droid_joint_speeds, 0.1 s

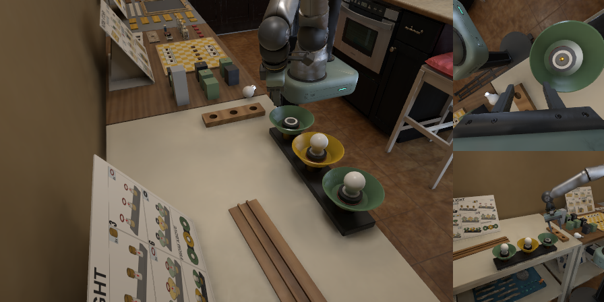R joints 48 20 5 105 -1 75 75, 330 -280 957, -26 25 -93, 84 -42 -34, 54. Torso joints 453. Base. Camera 1055 -657 1424, -73 21 -65, 30 95 -3

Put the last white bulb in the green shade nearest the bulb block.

[0.66, -0.02, 0.26, 0.33, -0.29, 0.17, -1.73, 0.51, -0.003, 0.000, 0.000, 0.00]
